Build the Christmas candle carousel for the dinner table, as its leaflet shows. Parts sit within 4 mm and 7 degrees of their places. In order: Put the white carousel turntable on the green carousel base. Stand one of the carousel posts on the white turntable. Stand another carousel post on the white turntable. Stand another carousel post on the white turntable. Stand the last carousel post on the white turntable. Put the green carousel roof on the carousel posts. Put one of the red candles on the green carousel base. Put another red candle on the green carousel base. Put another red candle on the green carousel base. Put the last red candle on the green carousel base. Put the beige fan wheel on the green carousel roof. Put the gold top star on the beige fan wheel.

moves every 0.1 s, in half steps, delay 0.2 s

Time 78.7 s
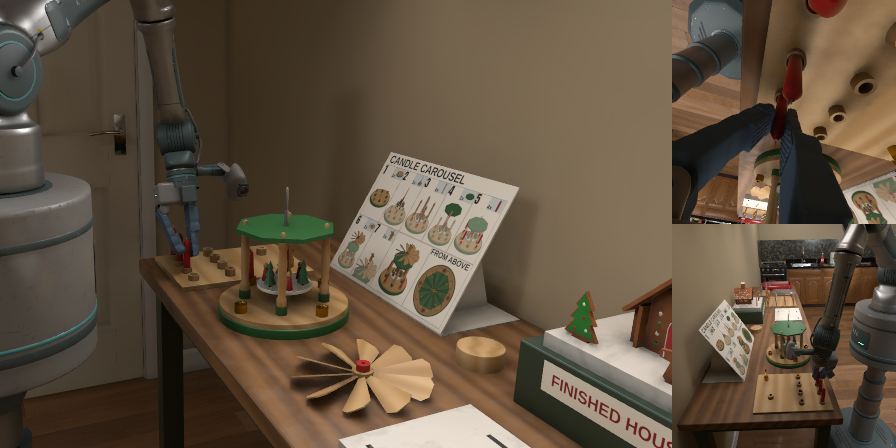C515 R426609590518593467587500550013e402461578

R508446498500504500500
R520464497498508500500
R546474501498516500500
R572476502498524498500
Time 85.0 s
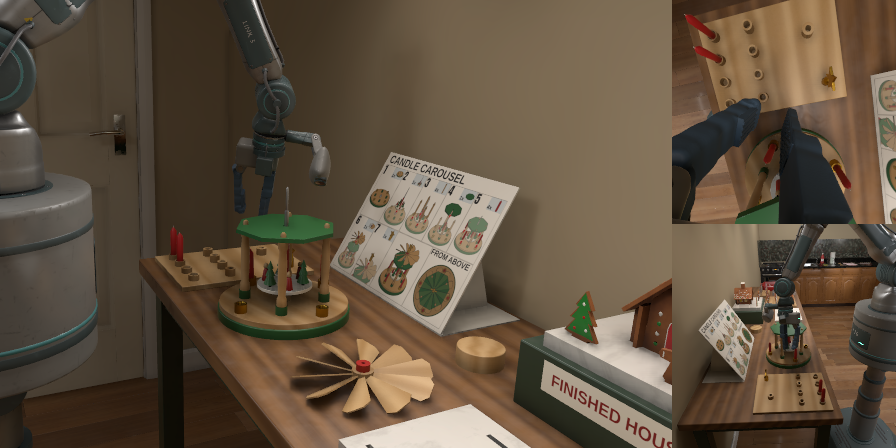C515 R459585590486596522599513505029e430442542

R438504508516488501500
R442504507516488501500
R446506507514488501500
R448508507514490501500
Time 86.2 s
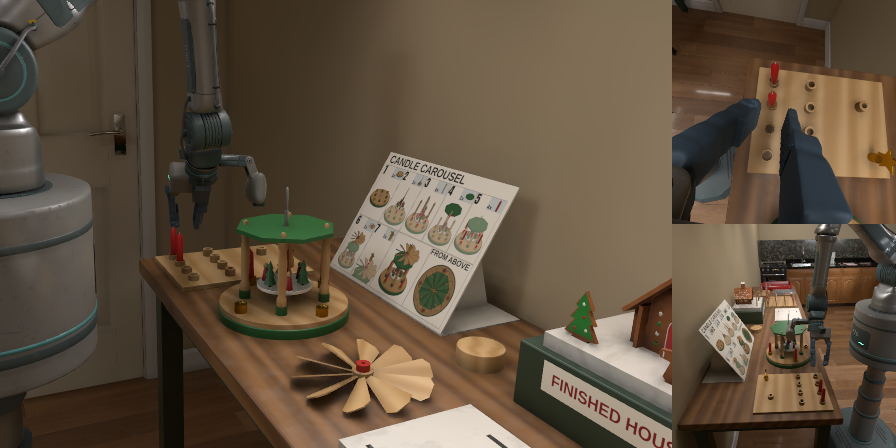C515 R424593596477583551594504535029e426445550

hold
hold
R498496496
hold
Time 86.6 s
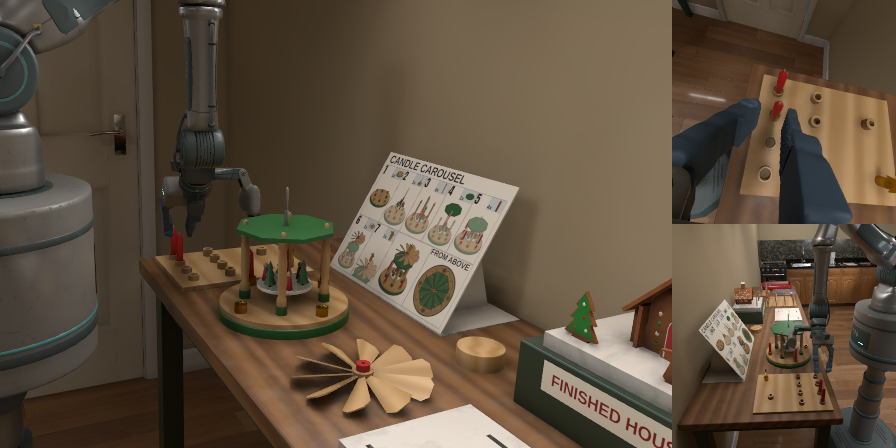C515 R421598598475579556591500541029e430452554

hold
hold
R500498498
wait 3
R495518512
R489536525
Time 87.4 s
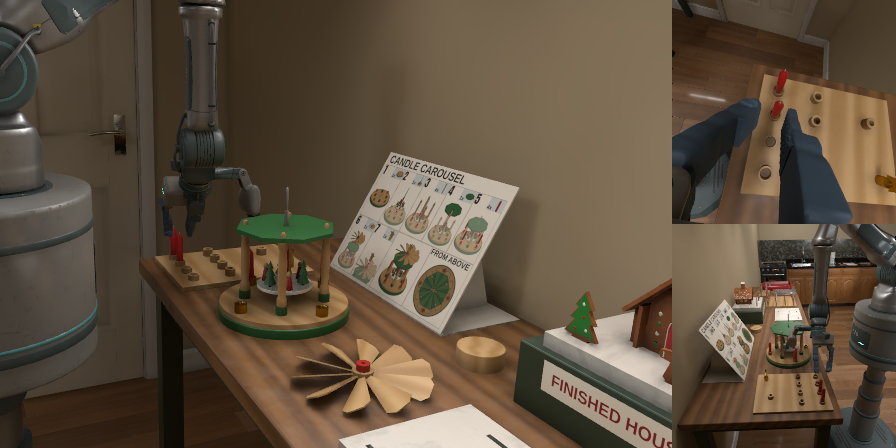C515 R421597598475579556591500541029e430452554

R486542531
R486538529500502498500
R485528519
R487518511
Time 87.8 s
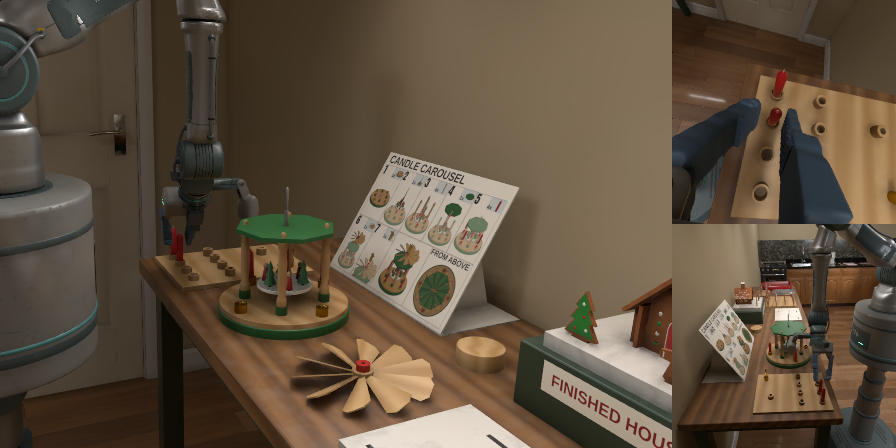C515 R419605604475579556591501541029e430458559

R492508502
hold
hold
R498498498500500500481
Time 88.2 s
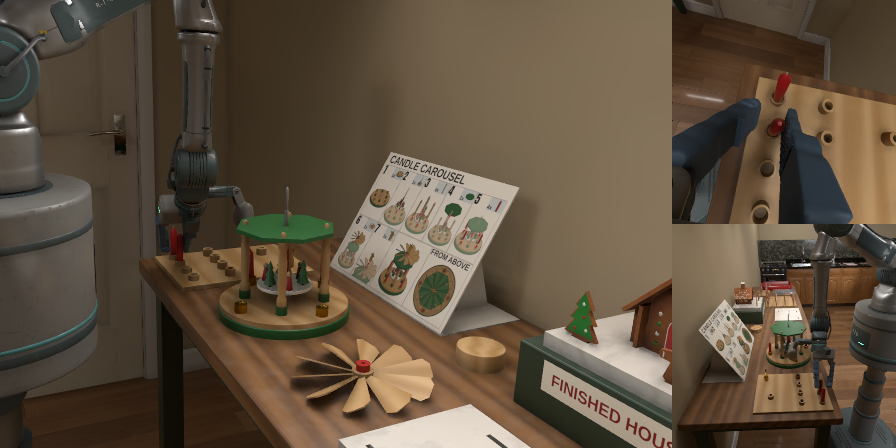C515 R417609606476579556592500540029e428463564

R498498498
hold
hold
hold
R500496498500500500496
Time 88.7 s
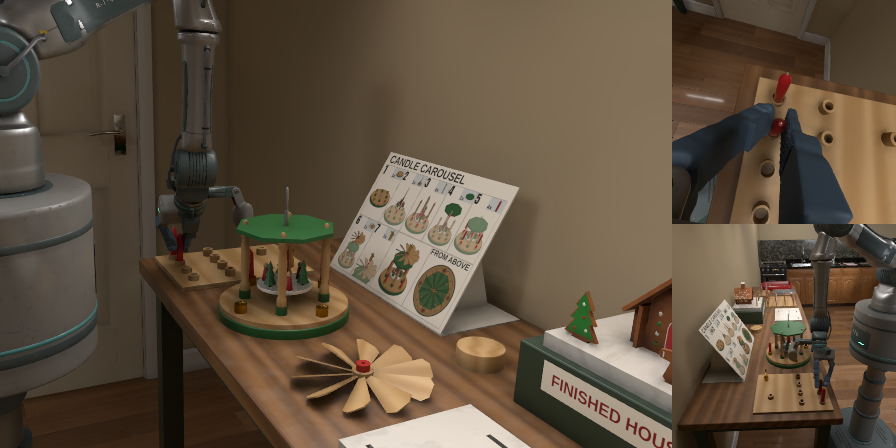C515 R417609606476579556592500540013e428463564

hold
hold
hold
R498466498
R500432496
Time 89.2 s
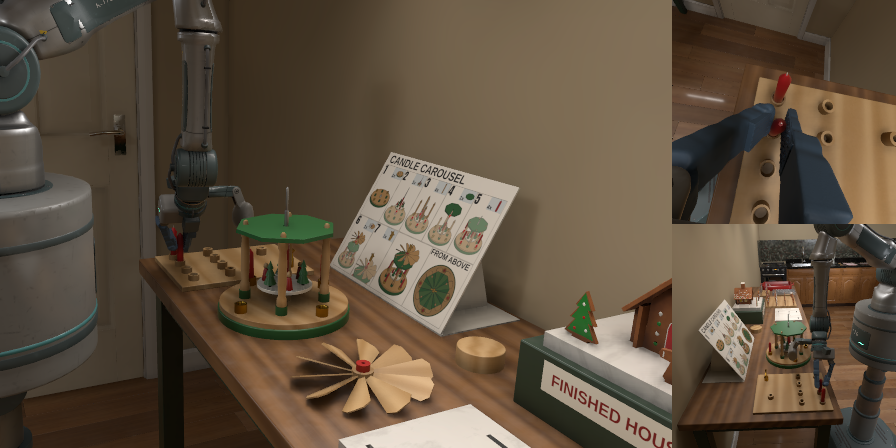C515 R417609606476579556592500540013e428462564

R507414486500500502500
R517414475500502504500
R528414460500502504500
R535414446500502504500
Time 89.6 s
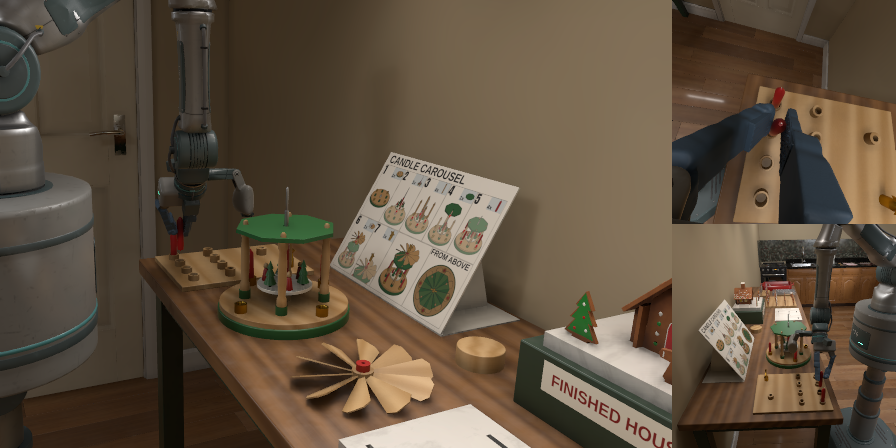C515 R417597605476579556592500540013e425452558

R538420434500502504500
R540428424500504504500
R539438416500504504500
R539446410500504504500
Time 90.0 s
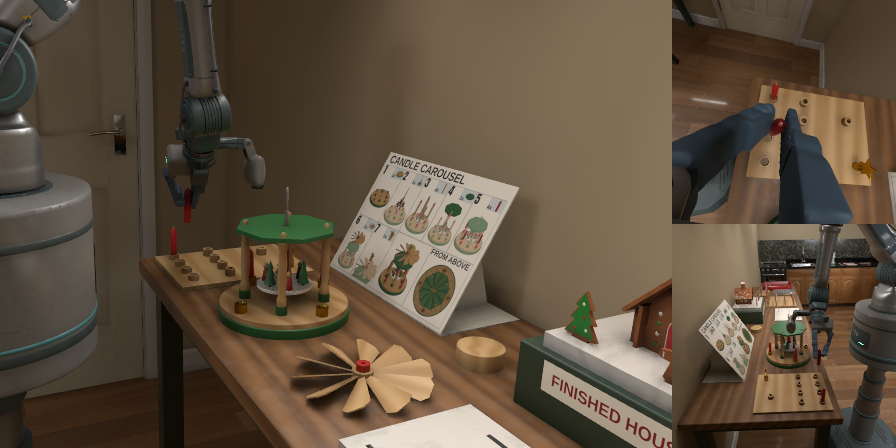C515 R425580595475578557593502538013e423437541

R536458406498504504500
R534468400498506502500
R534480398498506502500
R534492394498506502500
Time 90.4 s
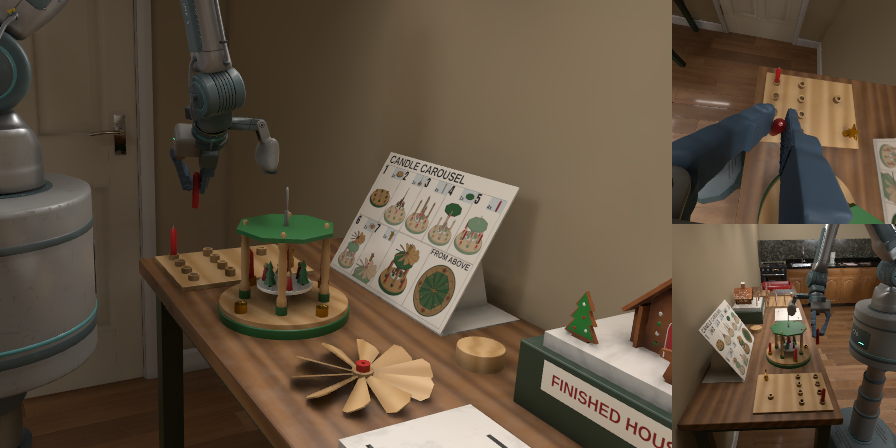C515 R433568576475577558594505535013e423428523

R534506394498508502500
R534516396498510500500
R536530400498510500500
R538542406498512500500
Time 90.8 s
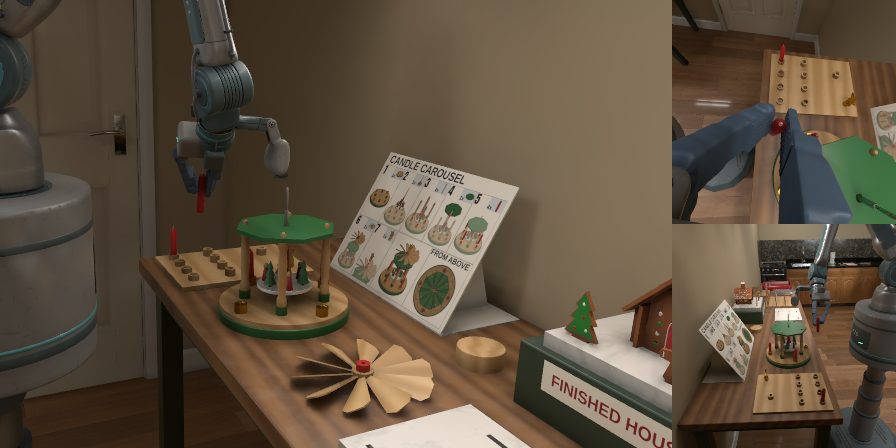C515 R440566554477577559595506529013e426426508

R543556417498516498500
R548564433496518496500
R554568461496518494500
R555568489498520494500
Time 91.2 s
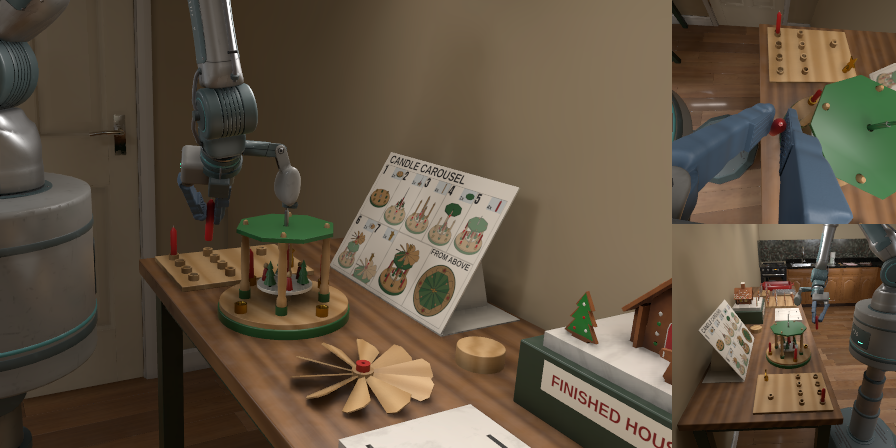C515 R449574533482577561598506520013e436432494

R549562513498520492500
R535550524498518492500
R517528519
hold
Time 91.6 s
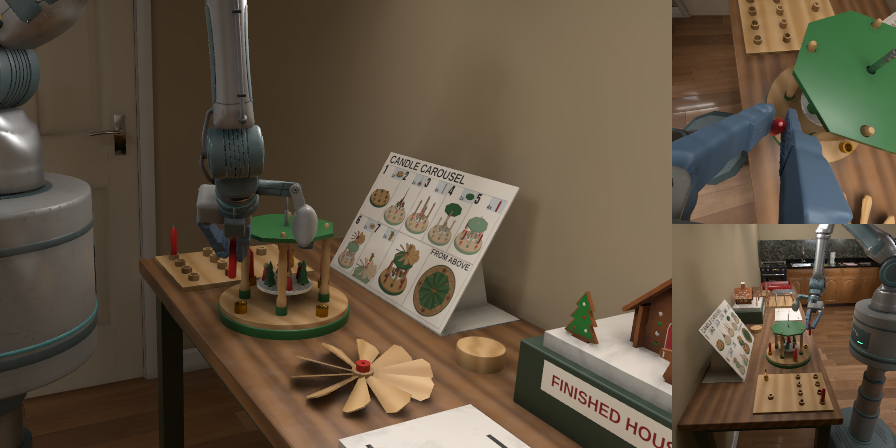C515 R461588529493579561600503506013e448444490

hold
R498498500
hold
hold
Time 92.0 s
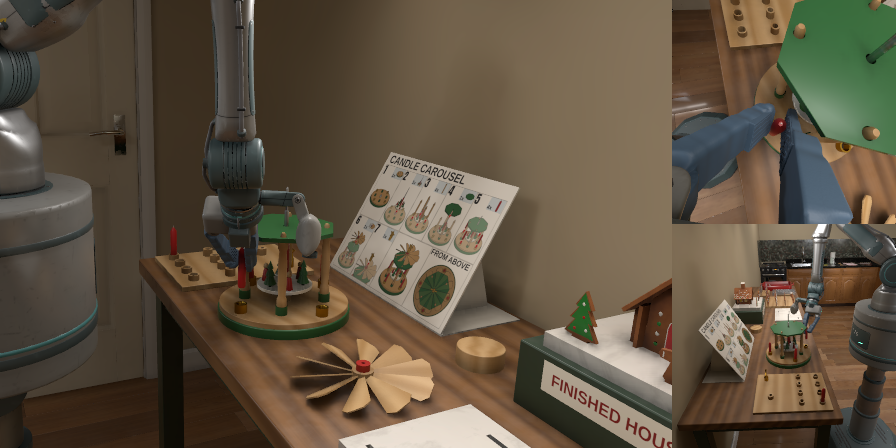C515 R463592531498579561600501502013e451447492

R496498504
hold
R496498502
hold
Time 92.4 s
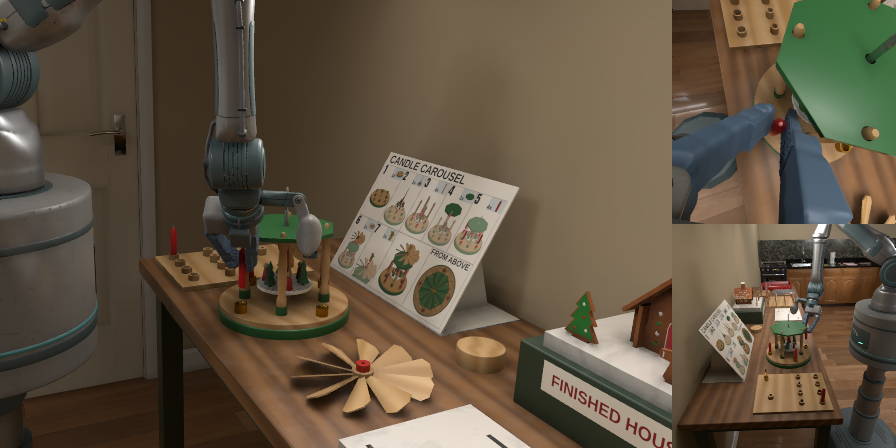C515 R463592532498579561600501502013e451447492

hold
R494516506502500498500
R491534511
R493538510
R496530506
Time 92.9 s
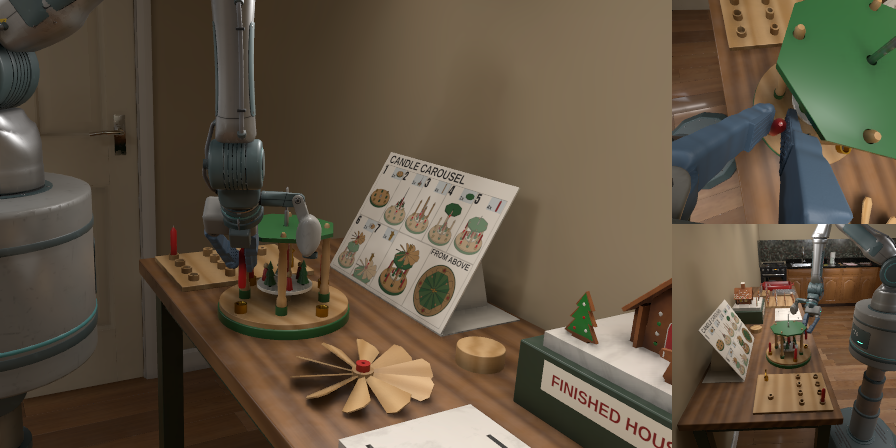C515 R463594533498579561600501502013e452448493

R496522502
R496518500
R496520500
R498520500
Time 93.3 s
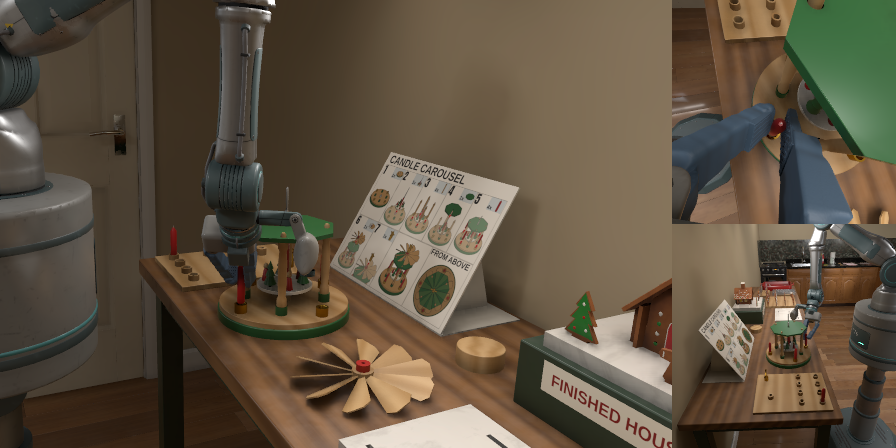C515 R462601534498579562600501502013e457455494

R498514500
hold
hold
R496500500500500498516
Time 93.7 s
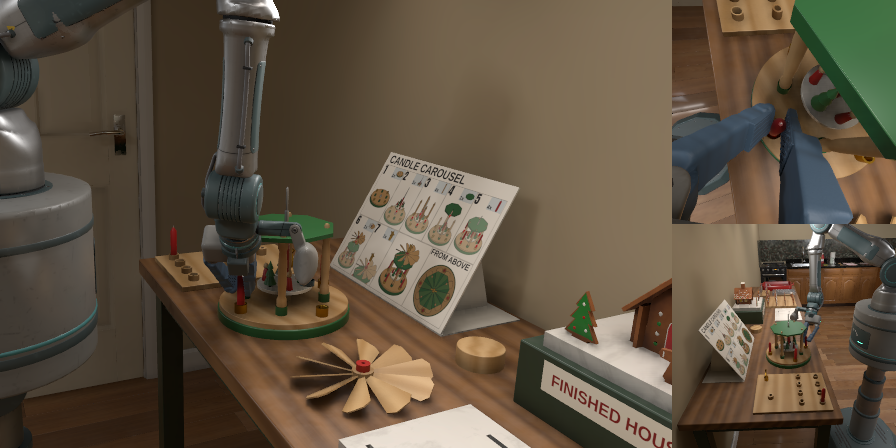C515 R462605534498579562600501502013e459459494

hold
hold
hold
R498494498
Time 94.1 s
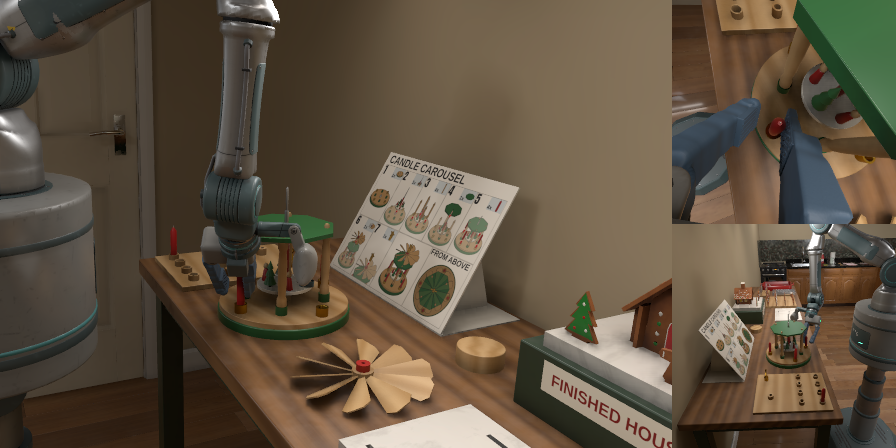C515 R462605534499579562600500502029e459459494

R501482488
R505468476
R504454466
R500448464500496498500
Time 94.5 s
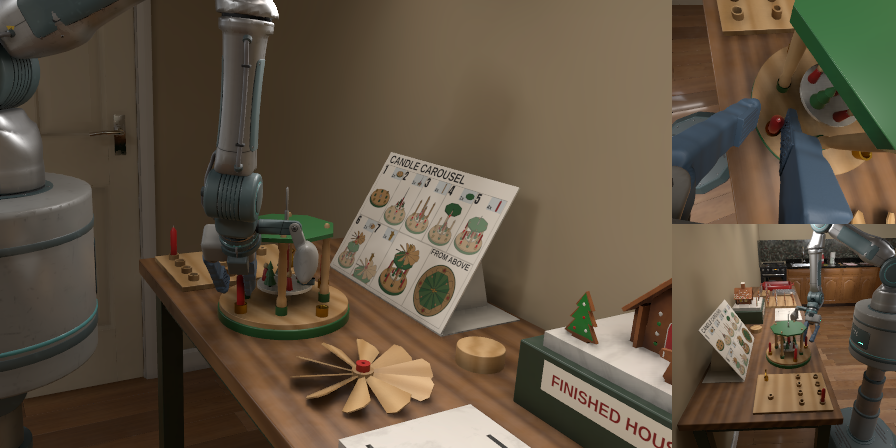C515 R463603532499579562600500502029e459458493

R488450473502484494500
R475456487501472488500
R466464502501466484500
R463468512501466484500
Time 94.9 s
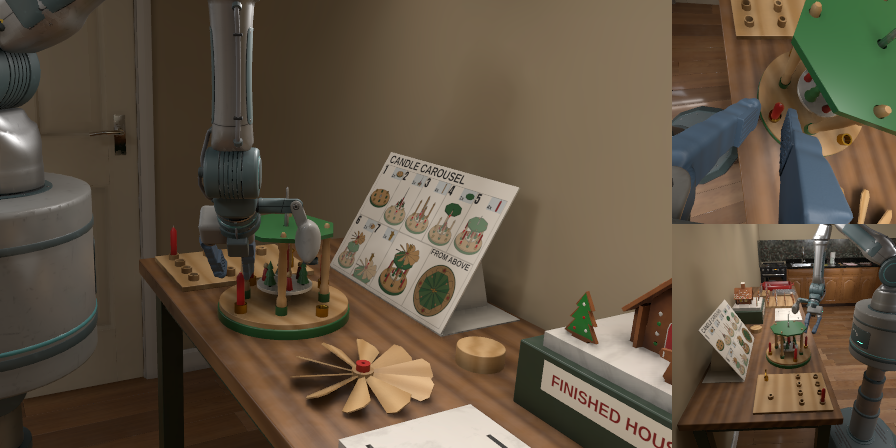C515 R462593526497578562599497510029e452449487

R463472516503466484500
R463476520503464484500
R463482524503464484500
R466484528505466484500
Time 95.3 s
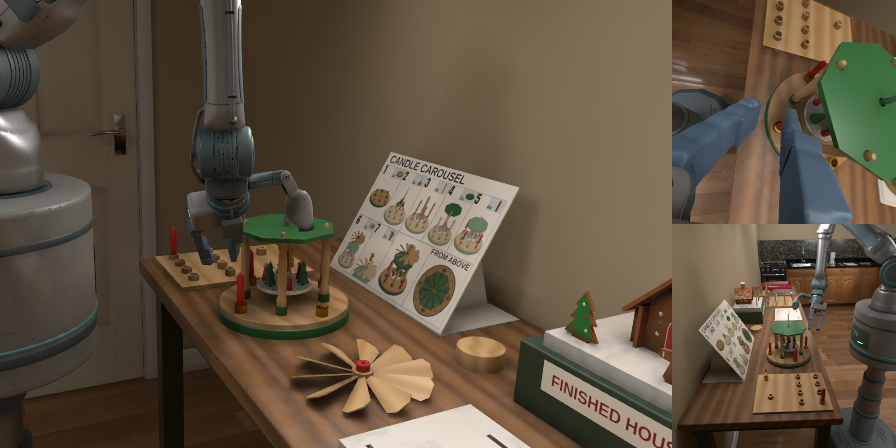C515 R455587528491579561593484534029e447442489

R468486530505466486500
R470488530505466486500
R472490532505466484500
R472492532505466484500
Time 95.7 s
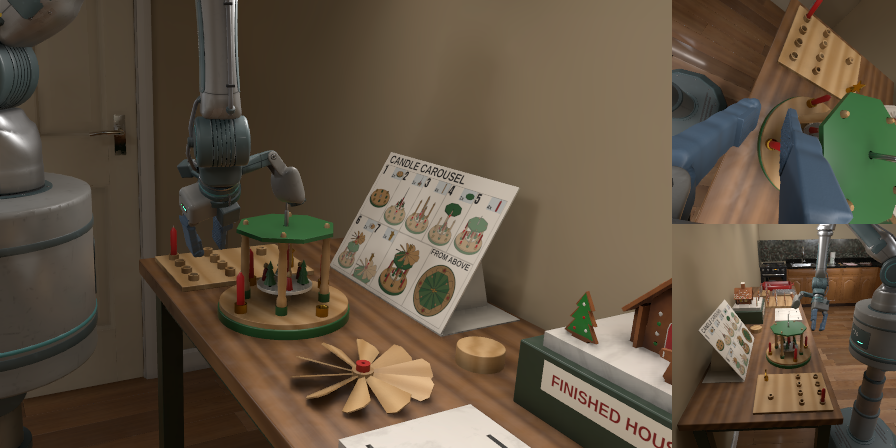C515 R448584534484578560578473556029e444439494

R472494534505466484500
R474496534505466484500
R476496533507466484500
R476496533507466484500
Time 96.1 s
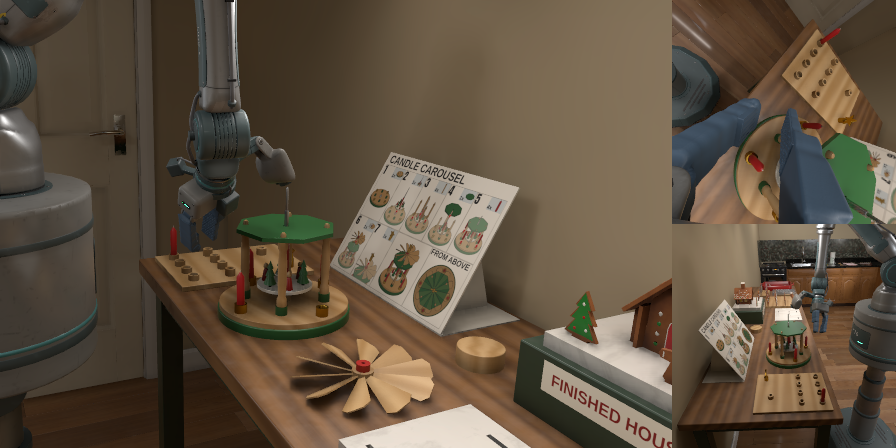C515 R443583541479579558557462573029e442438501

R478498533507466486500
R478500533507466486500
R480500533507466484500
R480500533507466484500
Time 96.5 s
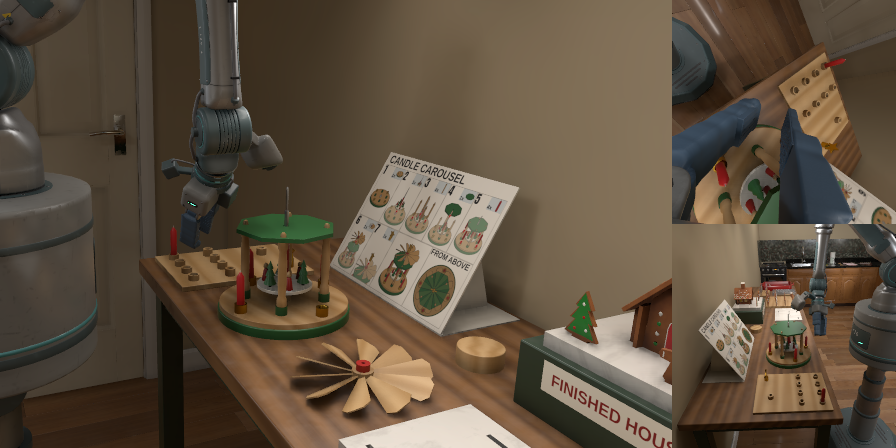C515 R439583549473579555532453582029e441438508

R482500533507466484500
R482502533507466486500
R482502533507466486500
R482502533509466485500
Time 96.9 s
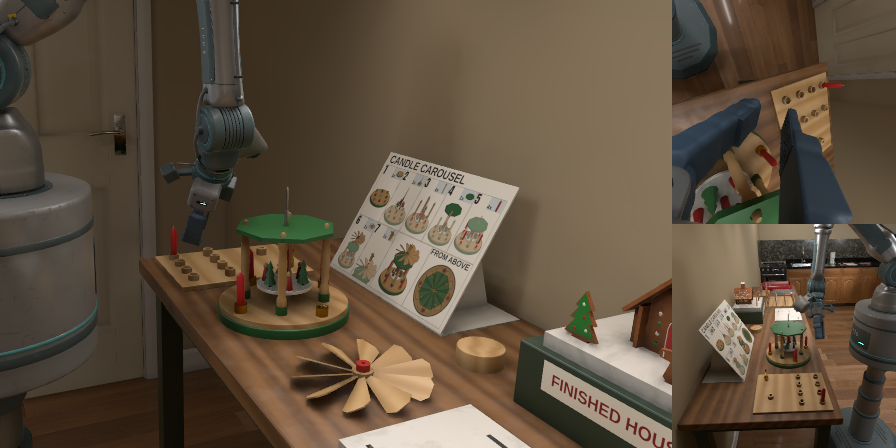C515 R435583556469580552504447584029e439438516

R484502531509466485500
R484502531509466485500
R484502531509466485500
R486504531509466485500
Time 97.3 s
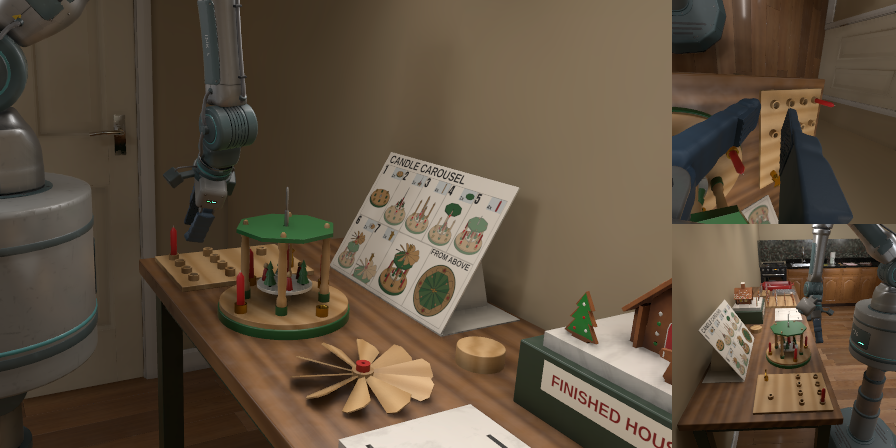C515 R432584563465580548476443579029e438439523

R486504531509466485500
R486504529509466485500
R486502529509466485500
R488502529509466485500
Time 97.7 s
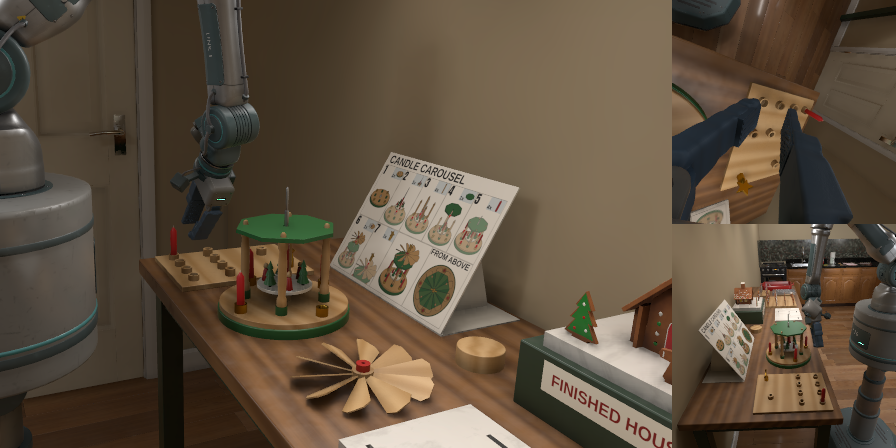C515 R430585570462581544451442565029e436440530

R488504527509466487500
R488504527509466487500
R488504527511466487500
R488504527511466487500
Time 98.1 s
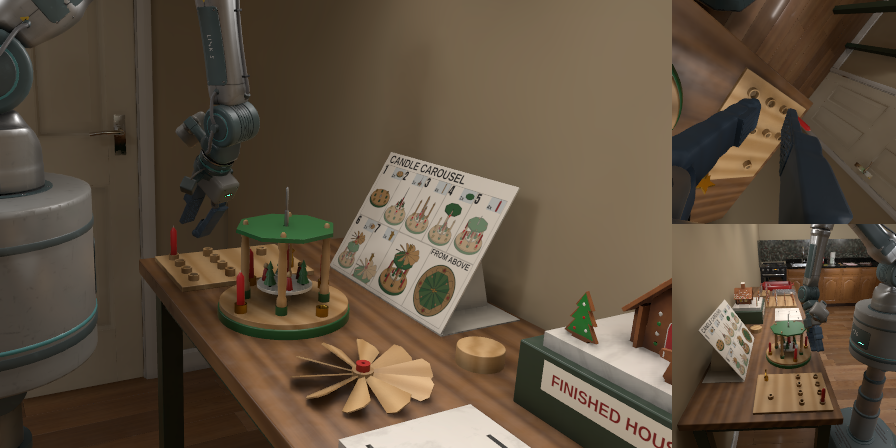C515 R427587576459583539431444546029e433441536

R488504527509466487500
R488504527509466487500
R490504527509466487500
R489502525509466487500
